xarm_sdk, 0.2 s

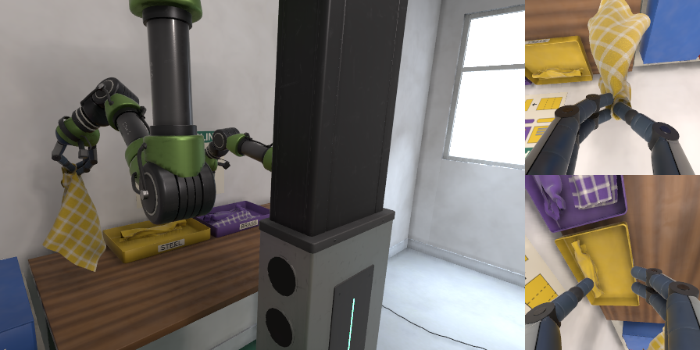R 557 -124 1043, 23 21 -95, -97 15 -20, 49, tips 0 -34 145, 12 33 147, -12 33 147. L 488 282 1179, 58 -1 -81, 14 99 9, 0, tips 0 10 144, 12 -7 147, -12 -7 146. Base. Camera -429 453 1344, 73 -66 -21, -66 -75 4
right.set_servo_cartesian([556.8, -124.0, 1043.3, -168.3, 13.7, -95.8])
right.set_gripper_position(333)
right.move_thumb(0.0, -33.9, 145.4)
right.move_index(11.5, 32.6, 146.9)
right.move_middle(-11.5, 32.6, 146.5)
left.set_servo_cartesian([487.6, 281.9, 1179.2, 173.5, 35.0, 168.0])
left.set_gripper_position(0)
left.move_thumb(0.0, 10.0, 144.2)
left.move_index(11.5, -6.5, 146.9)
left.move_middle(-11.5, -6.6, 146.3)
base.move(0.0, 0.0, 0.0)

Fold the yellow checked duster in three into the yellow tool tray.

right.set_servo_cartesian([541.1, -124.7, 1042.9, -169.1, 15.2, -96.0])
right.set_gripper_position(334)
right.move_thumb(0.0, -34.0, 145.4)
right.move_index(11.5, 32.7, 146.8)
right.move_middle(-11.5, 32.7, 146.4)
left.set_servo_cartesian([480.8, 261.6, 1186.0, 166.6, 33.2, 154.9])
left.move_thumb(0.0, -13.3, 131.3)
left.move_index(11.5, 14.4, 135.9)
left.move_middle(-11.5, 12.4, 136.4)
base.move(0.0, -0.1, 0.0)
